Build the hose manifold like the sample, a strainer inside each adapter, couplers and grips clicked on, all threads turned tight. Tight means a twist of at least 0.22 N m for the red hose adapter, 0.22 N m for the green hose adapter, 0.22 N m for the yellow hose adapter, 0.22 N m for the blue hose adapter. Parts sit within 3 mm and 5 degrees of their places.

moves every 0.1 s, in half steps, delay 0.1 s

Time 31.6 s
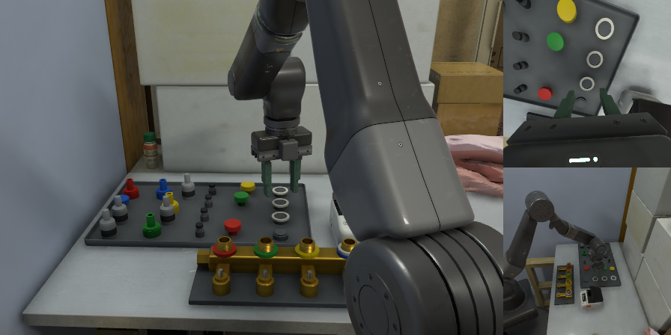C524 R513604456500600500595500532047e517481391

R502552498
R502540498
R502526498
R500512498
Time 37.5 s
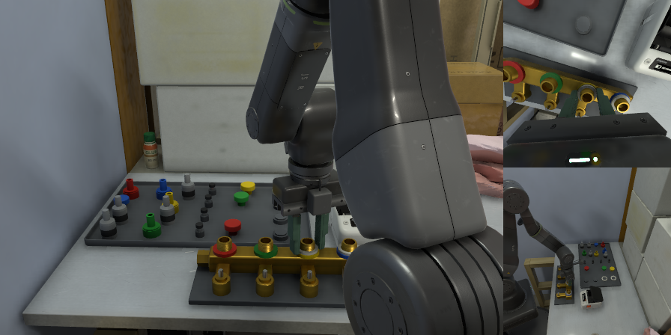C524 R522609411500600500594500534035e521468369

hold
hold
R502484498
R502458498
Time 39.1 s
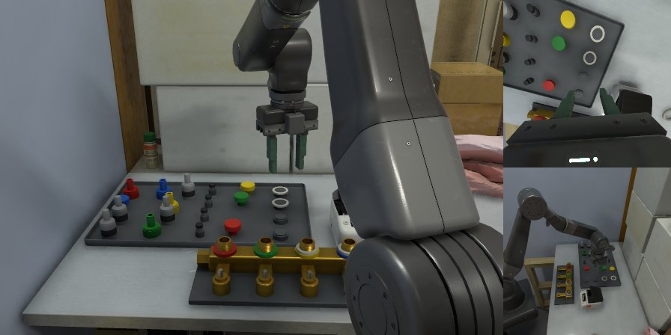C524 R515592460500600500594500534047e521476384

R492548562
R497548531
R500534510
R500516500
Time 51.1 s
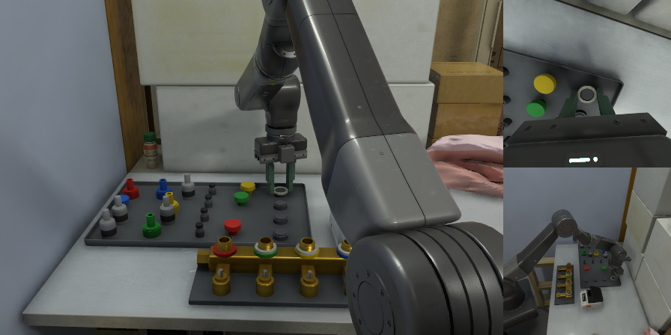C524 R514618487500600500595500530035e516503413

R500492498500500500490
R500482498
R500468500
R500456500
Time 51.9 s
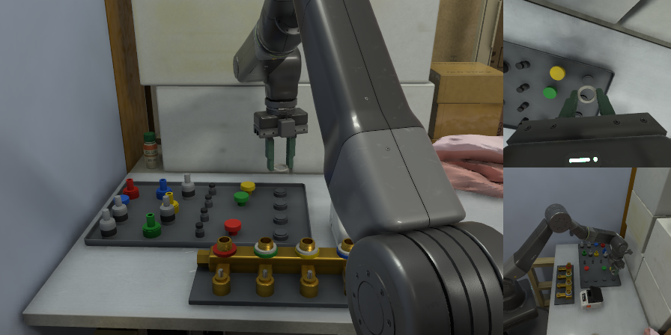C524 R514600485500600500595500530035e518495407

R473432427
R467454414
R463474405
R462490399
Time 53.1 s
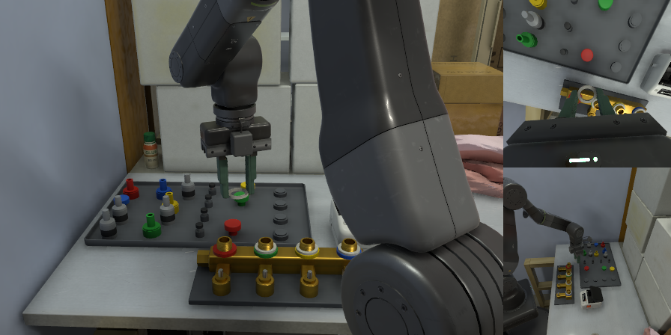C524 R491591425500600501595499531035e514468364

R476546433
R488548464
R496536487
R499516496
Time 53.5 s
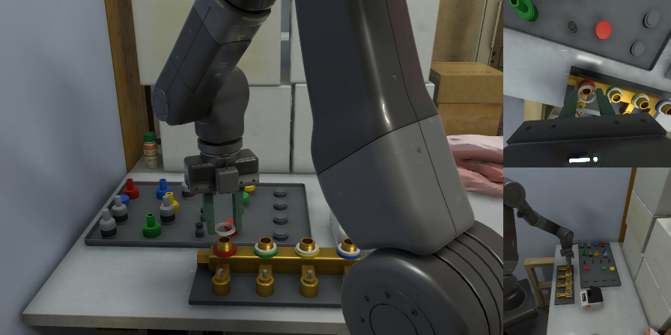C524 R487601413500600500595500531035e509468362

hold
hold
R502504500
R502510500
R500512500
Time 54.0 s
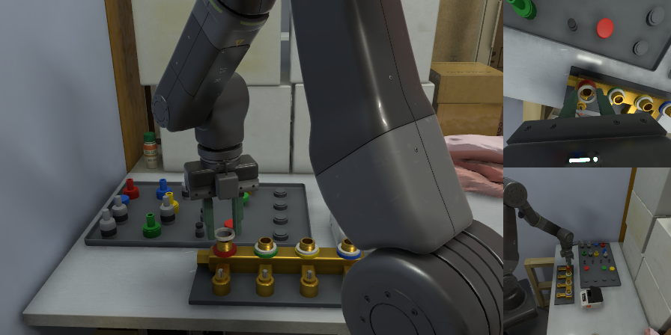C524 R487603413500600500595500531035e508469363

R500512500
R502514498
R502514498
R502520500
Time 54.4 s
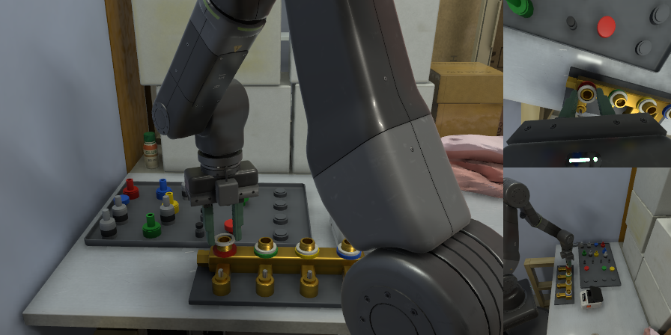C524 R486605413500600500595500531035e506470365

R502522500
R502524500
R502526500
R502526500
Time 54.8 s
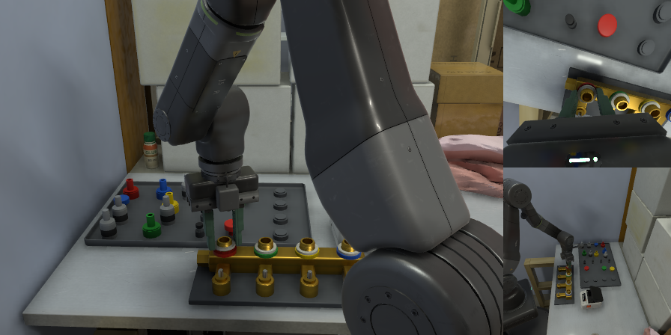C524 R486608413500600500595500531035e505471367

R502526500
R502528500
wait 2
R502526500
R502518500
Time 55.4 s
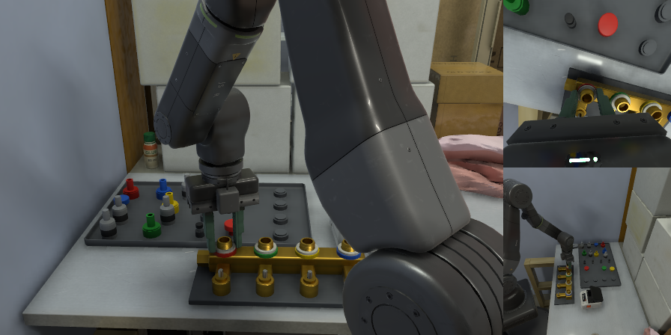C524 R486609413500600500595500531035e504472368

R502510500
R502504500
R502500500
R500498500
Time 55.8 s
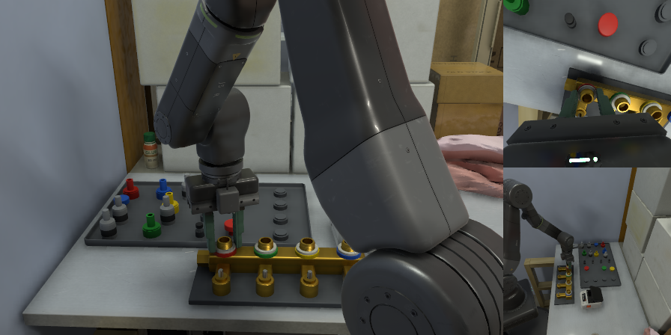C524 R486609413500600500595500531035e505472367

hold
hold
R502498500500500500512
hold
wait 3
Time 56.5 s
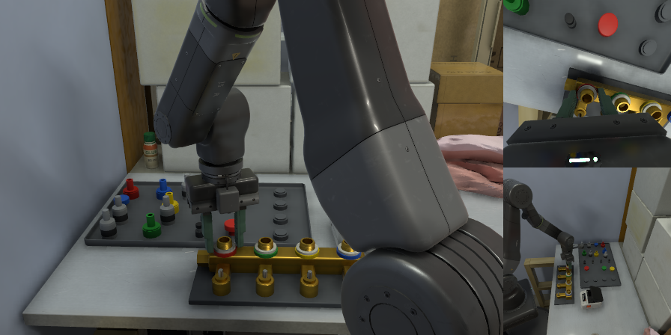C524 R487608413500600500595500531047e505471367

hold
R500484498
R500458498
R497438507500494500500
R488434524500484500500
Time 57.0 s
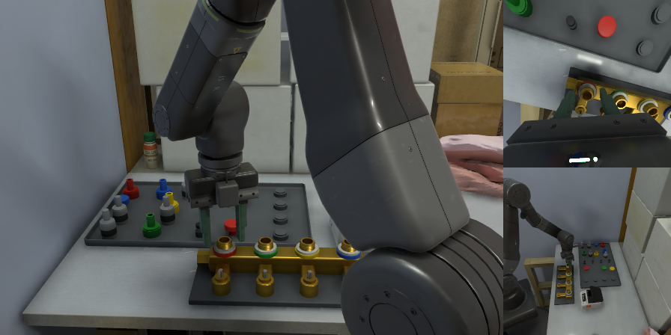C524 R486604413500600500595500531047e507469364

R474442547500476500500
R461458570500470500500
R456476585500468500500
R453488591500468500500
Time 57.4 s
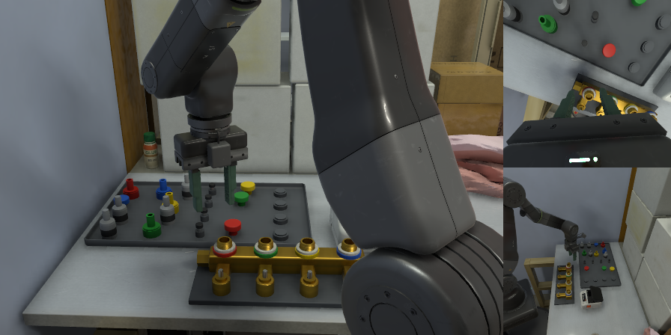C524 R481592423500600500589500546047e509468363

R450492590500468500500
R450496590500468500500
R452500589500468500500
R452502589502468502500
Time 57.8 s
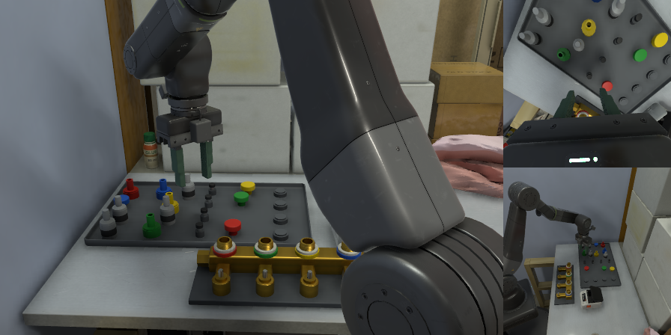C524 R470590443500600500574500567047e502477376

R452504589502468502500
R452506589500468500500
R452510589500468500500
R452514587502468502500
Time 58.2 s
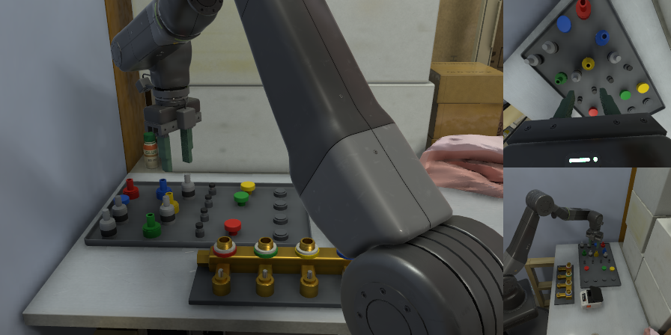C524 R459591463500600499556500583047e493489389

R455524583502468502500
R459536578500468502500
R468544560500474502500
R483544531502482502500
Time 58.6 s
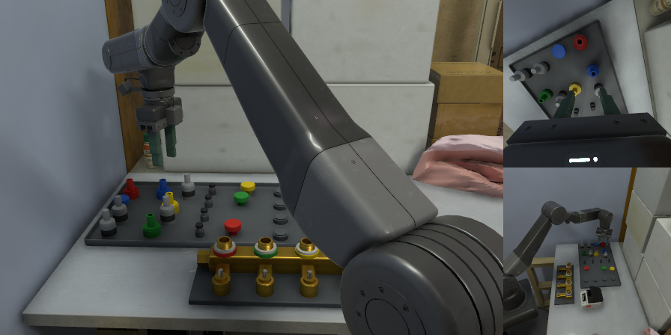C524 R449597482500600499534501594047e486508402

R495532509502490502500
hold
hold
hold
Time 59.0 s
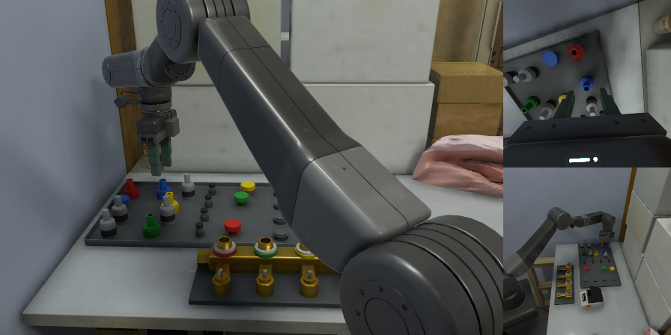C524 R447604486500600500525501597047e483516406

hold
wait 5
R500522498
R499548496
R499560496
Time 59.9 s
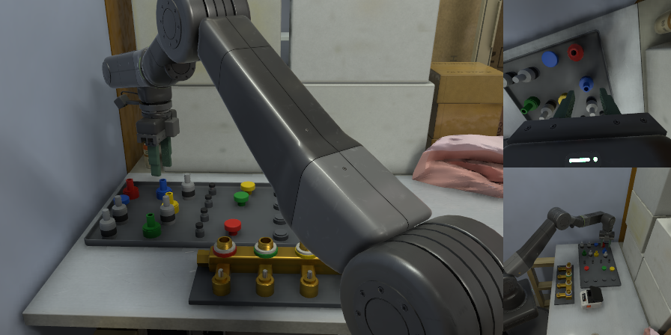C524 R446605486499600500525500597047e483516406

R502558498
R502544500
R502530500
R502512498
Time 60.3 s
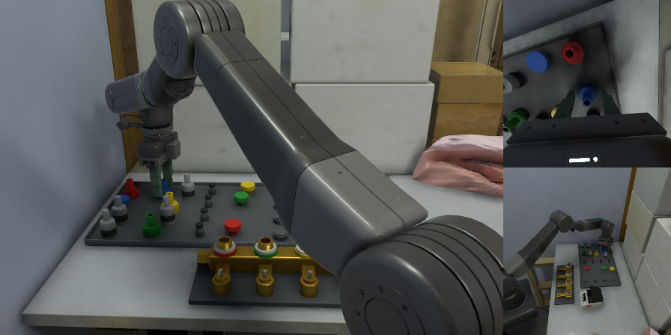C524 R446617486500600500525500597047e481522409

hold
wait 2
R502498500500500500460
R502498500500500500460
R502498500500500500460
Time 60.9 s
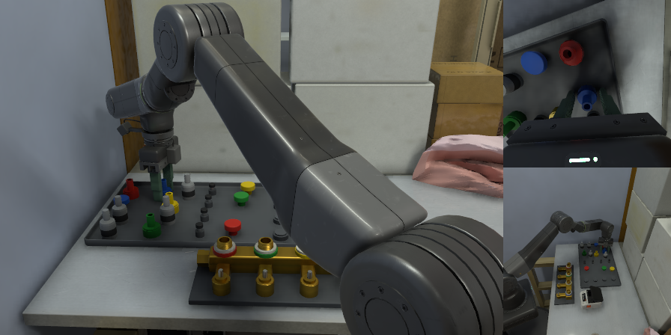C524 R446620486499600500525500597047e481522409

hold
R502498498500500500461
hold
R502494498
R500468500
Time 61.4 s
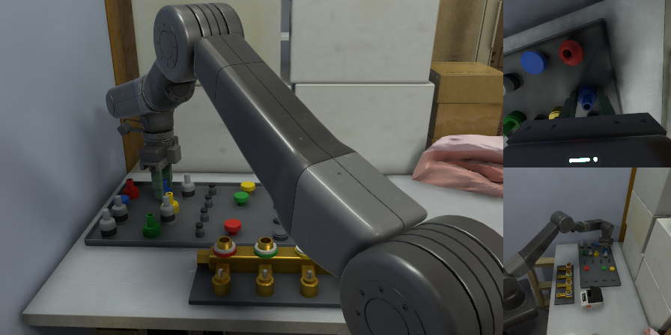C524 R446620486500600500525500597036e481523409

R502438498500498500500
R505412495500492500500
R510402490500484500500
R523406482500474500500
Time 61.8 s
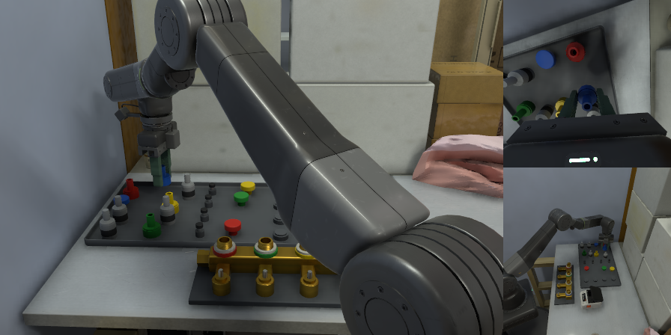C524 R447608486500600500523500597036e483517406

R536420472500468500500
R552444459500464500500
R564466448500464500500
R573484443500464500500
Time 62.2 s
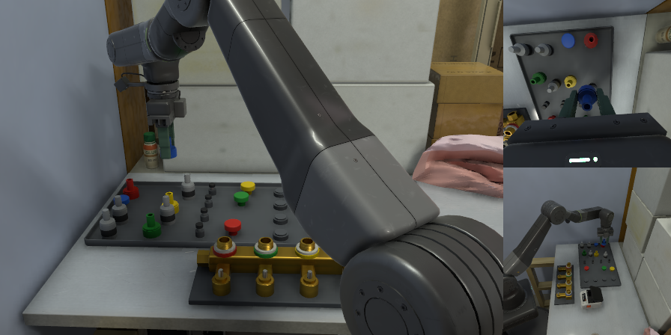C524 R454591480499600500500500600036e489501399

R575494440500464500500
R573498439500464498500
R573498439500464498500
R573498441498464500500
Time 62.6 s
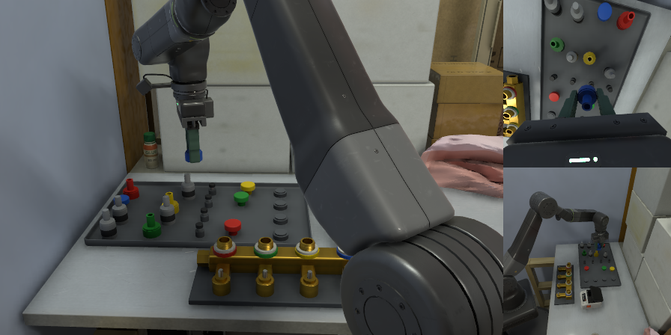C524 R470589467500600500472499596036e499487390

R573496441498464500500
R573496441500464500500
R573498439500464500500
R573498439500464498500
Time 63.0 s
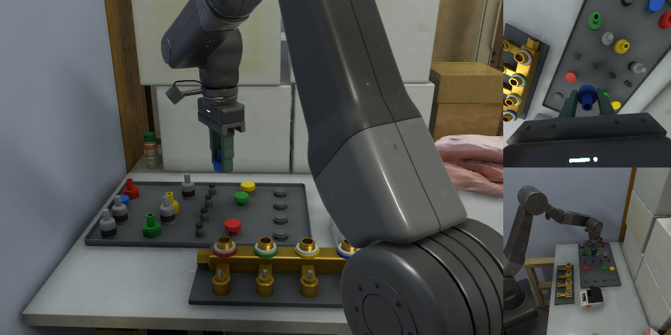C524 R486589454499600500447500585036e508477381

R573498441500464498500
R571498441500464500500
R573500441500464500500
R573500441500464500500
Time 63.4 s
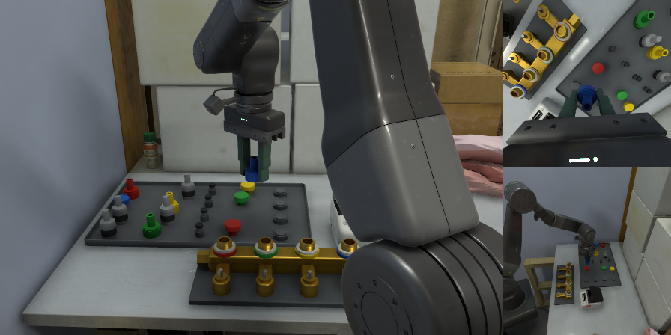C524 R501589441500600500426500567036e517470372

R573502441498464500500
R571504439500464498500
R571506439500464498500
R571510439500464500500
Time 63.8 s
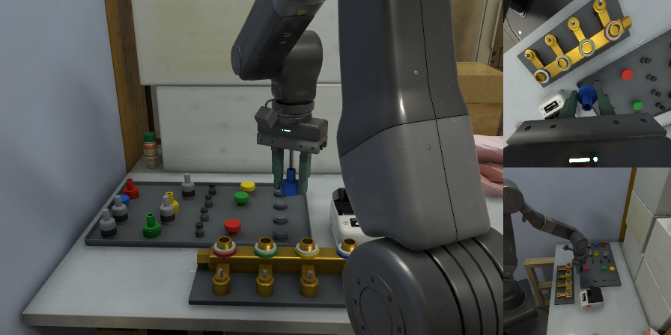C524 R517590428500600500410500544036e525465364

R571516441500464500500
R569524443500464498500
R562532449500466498500
R543538464500474500500
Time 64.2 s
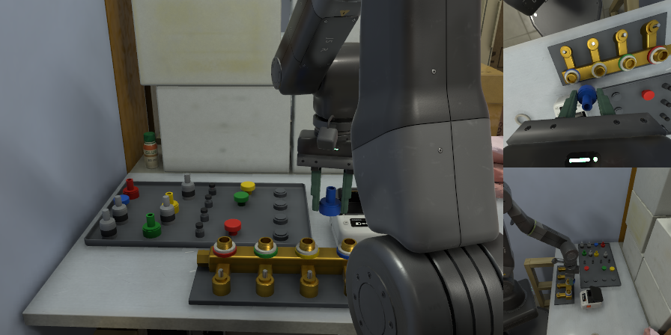C524 R533594415500600500402500518036e531463358

R521540482500482500500
R507526493
R502508498
R500500500500500500500
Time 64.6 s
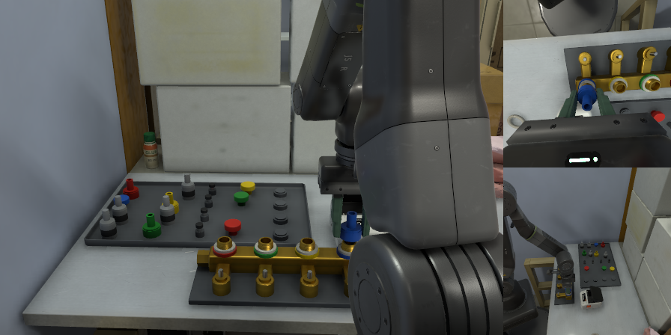C524 R539601410500600500400500503036e532464362

hold
hold
R500504498
R500510498
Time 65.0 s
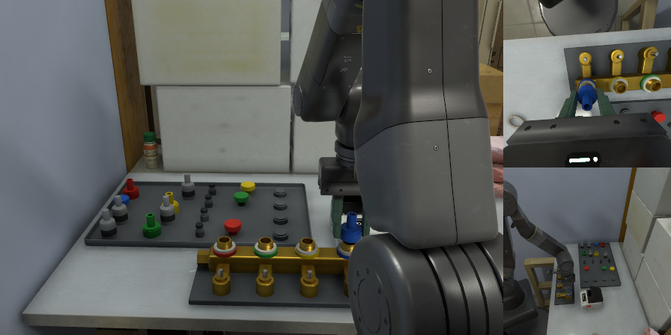C524 R539602410500600500400500503036e532464363

R500512500
R500512500
R500510498
R500508498
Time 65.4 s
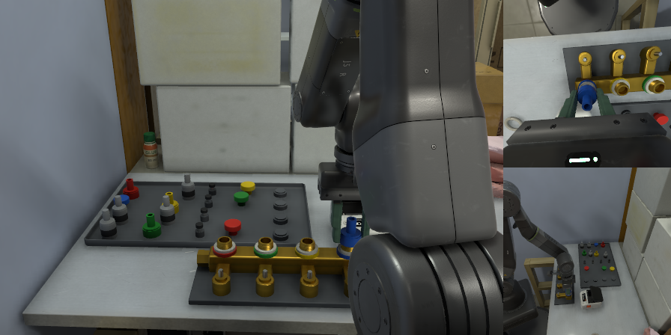C524 R539604410500600499400500503036e531465365

R500508500
R500506500500508500500
R500504502500546500500
R500504502500588500500
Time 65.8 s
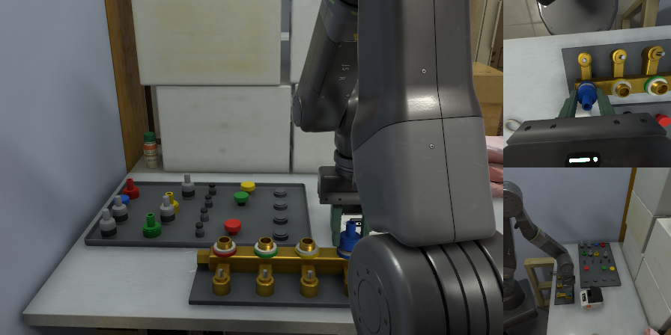C524 R539605410500600500400500505036e531466367

R500504502500606500500
R500504502500610500500
R500504500500612498500
R502504500500612498500
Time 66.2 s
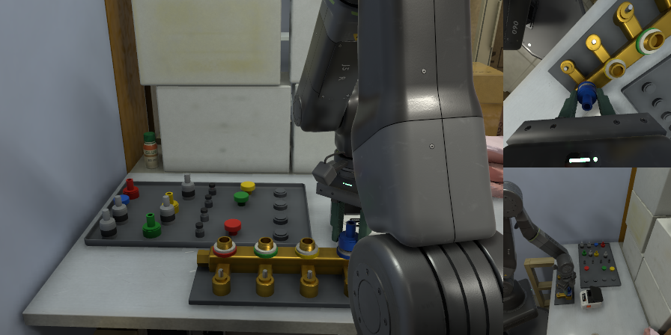C524 R539605410499600500429500570036e531466367

R502504500500612500500
R502504500500612498500
R502504500500612498500
R502504500500612500500
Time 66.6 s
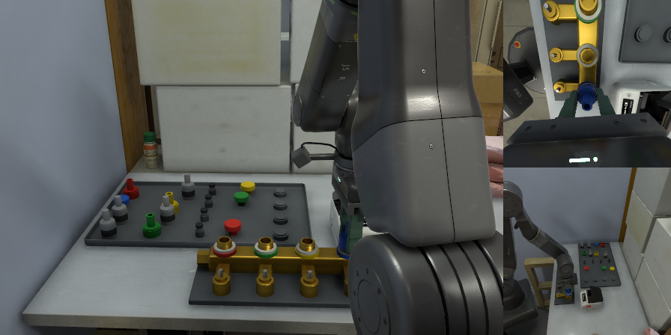C524 R539606410499600500505500600036e531466367

R502504500500610498500
R502504500500610498500
R502504498500612500500
R502504498500612500500
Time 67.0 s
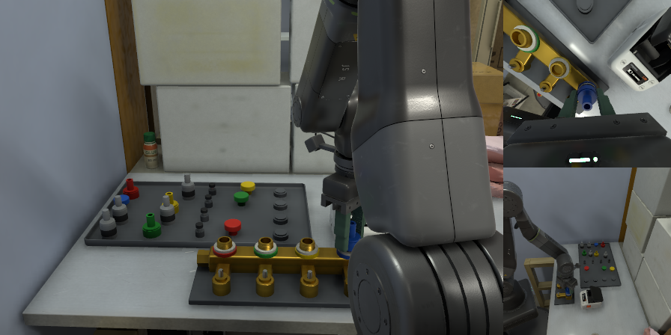C524 R539606411500600500577500564036e531466367

R502502498500612500500
R502502498500612500500
R500502498500612500500
R500502498500612500500
